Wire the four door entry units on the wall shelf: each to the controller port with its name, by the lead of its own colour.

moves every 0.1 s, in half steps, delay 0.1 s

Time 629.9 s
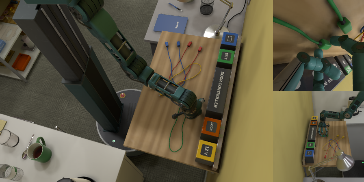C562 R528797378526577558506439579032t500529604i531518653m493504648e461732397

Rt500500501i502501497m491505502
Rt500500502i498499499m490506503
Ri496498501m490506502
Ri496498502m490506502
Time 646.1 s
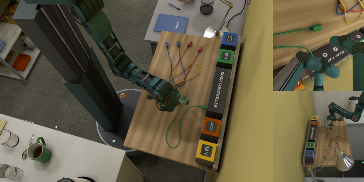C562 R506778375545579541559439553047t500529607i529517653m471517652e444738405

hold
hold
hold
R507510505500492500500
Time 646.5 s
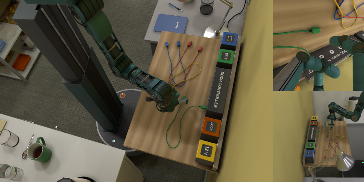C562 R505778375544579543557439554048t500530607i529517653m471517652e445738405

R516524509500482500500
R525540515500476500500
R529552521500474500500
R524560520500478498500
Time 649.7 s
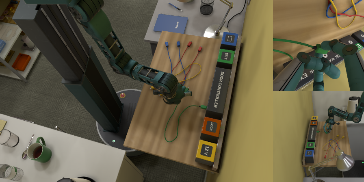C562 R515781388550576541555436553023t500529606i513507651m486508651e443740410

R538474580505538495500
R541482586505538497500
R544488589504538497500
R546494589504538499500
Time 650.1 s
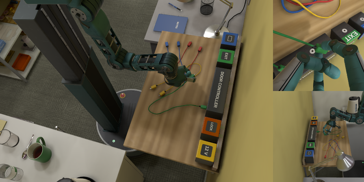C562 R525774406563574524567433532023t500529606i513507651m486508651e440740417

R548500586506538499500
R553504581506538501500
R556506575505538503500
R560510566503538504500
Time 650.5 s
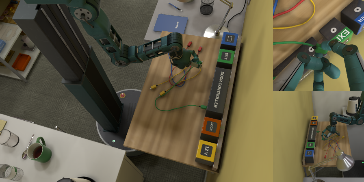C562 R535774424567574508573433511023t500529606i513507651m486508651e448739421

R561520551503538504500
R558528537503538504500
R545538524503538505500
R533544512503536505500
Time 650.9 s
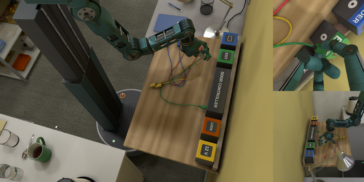C562 R548779434565576490575435488023t500529606i513507651m486508651e461735426

R519546504503526505500
R510540500501516506500
R504522499501508504500
R500508500
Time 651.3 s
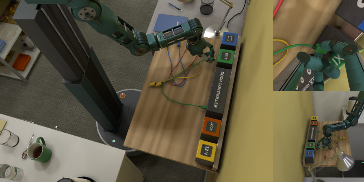C562 R551788435559578480574438475023t500529606i513507651m486508651e466732428

hold
hold
R500498498
R500498498500500502500
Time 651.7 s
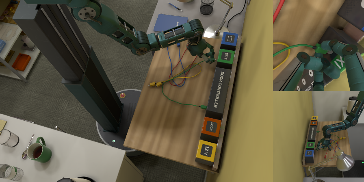C562 R551789435558579480574438474023t500529606i513507651m486508651e466732428

R502498500504502511500
R504496499509502523500
R506494499510502529500
R506494499510500529500
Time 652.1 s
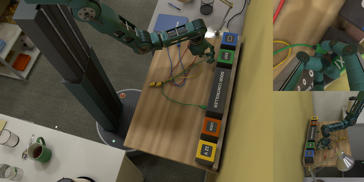C562 R551788434549585482580448471023t500529606i513507651m486508651e474728428

R506494499510500529500
R504496499507502527500
R502496500505502517500
hold
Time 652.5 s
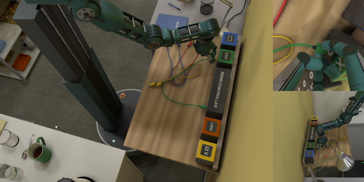C562 R552788435531594487589467468023t500529606i513507651m486508651e485720427

hold
hold
hold
R502500502500498500500
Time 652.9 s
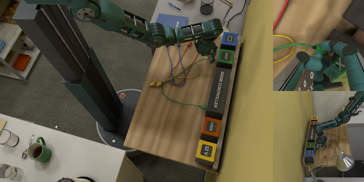C562 R552788434530595488589468467023t500529606i513507651m486508651e485720427

R504498499500498502500
R504498499
R504500499
R506500499
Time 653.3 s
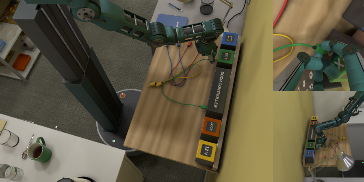C562 R552788434529595488589469468023t500529606i513507651m486508651e486719427

R509498496
R513498495
R519500492
hold
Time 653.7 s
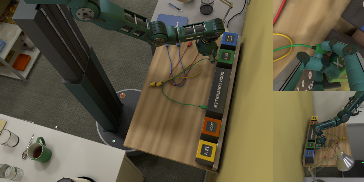C562 R553787434528595489590469468023t500529606i512507651m486508651e489717427

Rt500500501
hold
Rt500500498
hold
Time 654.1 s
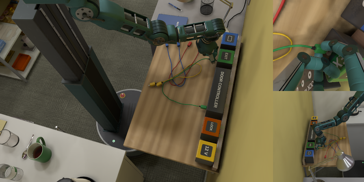C562 R553787434528595489590470468023t500529607i512507651m486508651e489716427

R509502496
R502502500
R494502501
R490502502
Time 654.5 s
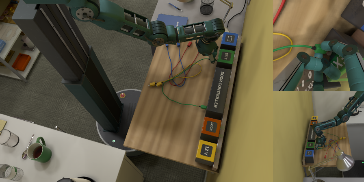C562 R553787434529595489590469468023t500529604i513507651m486508651e487718427

R491500504
hold
hold
hold
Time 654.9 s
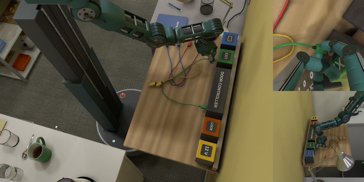C562 R552787435529595488589469468023t500529604i513507651m486508651e486720427

hold
hold
R502500500
R504498499500502500500
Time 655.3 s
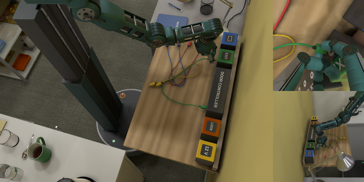C562 R552787435529595488589469468023t500529604i513507651m486508651e486720427

R506498499
R506500499
R508500498
R509500496
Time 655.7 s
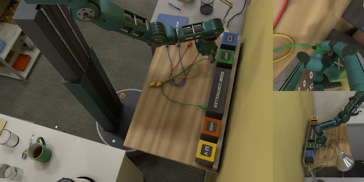C562 R553787435529595488589469467023t500529604i513507651m486508651e487719427

R513500493
R517500493
hold
hold
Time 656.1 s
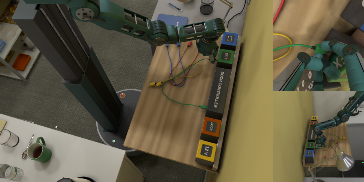C562 R553787434528595488590469468023t500529604i512507651m486508651e489716427

hold
R507502496
R498500500
R492502502
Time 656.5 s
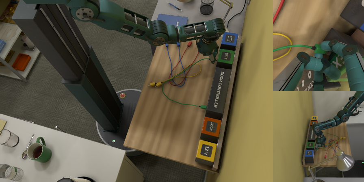C562 R553787434529595488589469467023t500529604i512507651m486508651e488718427

R486502503
R489500504
hold
hold
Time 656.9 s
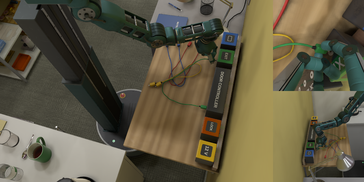C562 R552787435529595488589469467023t500529604i513507651m486508651e485720427

Rt500499499
hold
hold
Rt500500501
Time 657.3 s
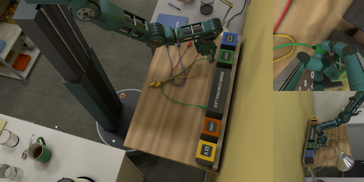C562 R552787435529595488589469467023t500528603i513507651m486508651e485720427

R502500500
hold
hold
hold
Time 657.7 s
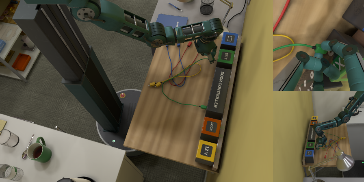C562 R552787435529595488589469467023t500529604i513507651m486508651e486719427

R504500499500502498500
R509502496
R511502494
R511500496
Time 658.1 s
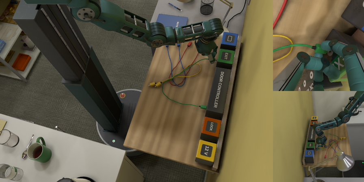C562 R553788434530595488589468467023t500529604i513507651m486508651e487718427

R515498495500500498500
R519500492
R519502492
Rt500501502
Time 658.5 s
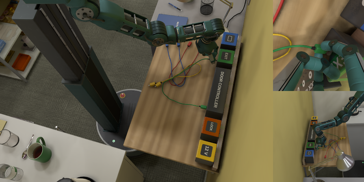C562 R553787434529595488589468467022t500529604i512507651m486508651e488717427

hold
R517502495
Rt500499498
R509502496t500499497
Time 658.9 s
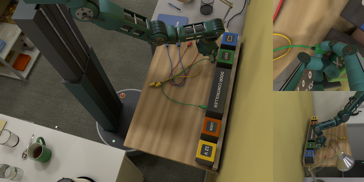C562 R553787434529595488589468467023t500530606i512507651m486508651e488717427

R502502500
R496502503
R491502504
R491500504
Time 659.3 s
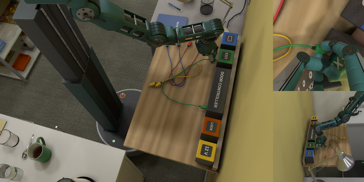C562 R553787434530595488588467467023t500529603i512507651m486508651e486720427

hold
hold
hold
hold
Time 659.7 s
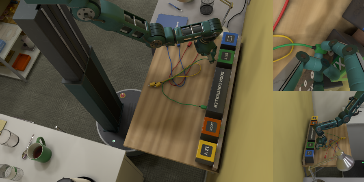C562 R552787435530595488588467467023t500528603i513507651m486508651e485720427

R508500498500502500500
R511500496
R511500496
R509500496
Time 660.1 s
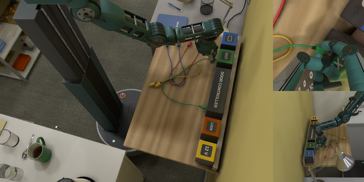C562 R553788434530595488588468466023t500529603i512507651m486508651e487719427

R513500495
R517502493
R517502493
hold
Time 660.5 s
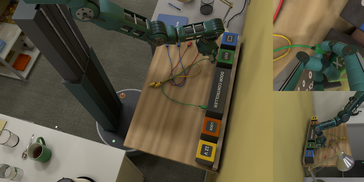C562 R554787434529595488589468466022t500529603i512507651m486508651e488717427

hold
hold
R507502496
R502502500
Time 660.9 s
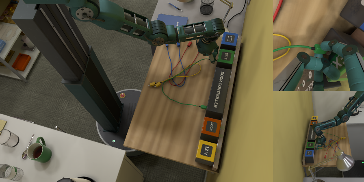C562 R554787434529595488589468466022t500529603i512507651m486508651e488717427

R496504501
R490502502
hold
R495500503
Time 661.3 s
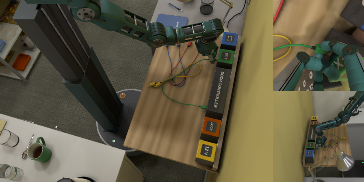C562 R553788434530595487588467466023t500529603i512507651m486508651e485720427

hold
hold
R500500500
hold
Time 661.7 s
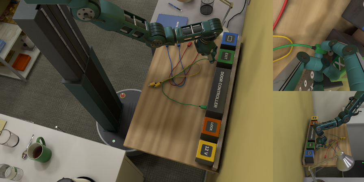C562 R552787435530595487588467466023t500528603i512507651m486508651e485720427

hold
R504500499500502500500
R506500499
R506500499500502500500
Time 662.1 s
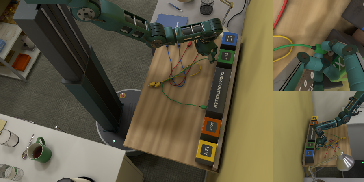C562 R553787435530594487588467465023t500529603i512507651m486508651e486719427

R504500499
R508498498
R511500496
R517500493
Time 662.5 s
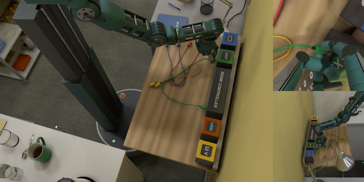C562 R553787435529595487588468465023t500529603i512507651m486508651e487718427

R519500492
hold
hold
R507504496
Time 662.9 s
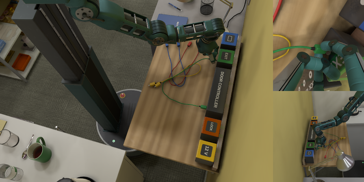C562 R554787434529595487588468465022t500529603i512507651m486508651e489717427

R500502500
R494502501
R488502502
hold
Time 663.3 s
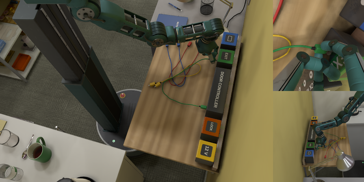C562 R553787434530595487588467465023t500529603i512507651m486508651e486719427

R493500504
hold
hold
hold
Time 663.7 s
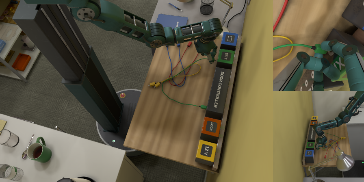C562 R552787435530595487588467465023t500528603i512507651m486508651e485720427

R504500499500500498500
R507498496
R507498496500500498500
R509498496
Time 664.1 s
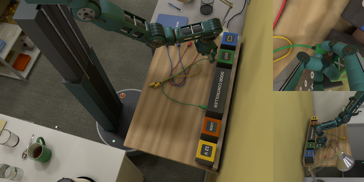C562 R553787435531594487587466465023t500529603i512507651m486508651e486720427

R509500496
R511502496
R511502496
hold
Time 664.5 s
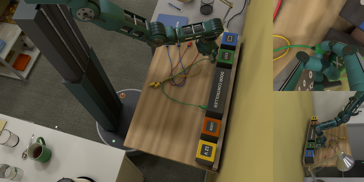C562 R554787434531594487588467465022t500529603i512507651m486508651e487718427

R509500496
hold
R509502496
hold
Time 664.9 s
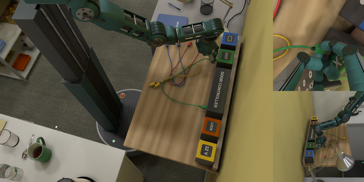C562 R554787434531594487588467465022t500529603i512507651m486508651e487718427

R504502497
R496500501
R491502504
R487502505
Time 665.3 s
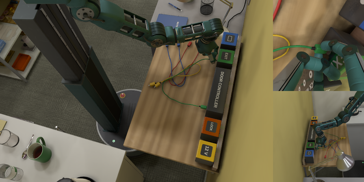C562 R553787434531594487587466465023t500529603i512507651m486508651e486719427

R487500505
hold
hold
hold
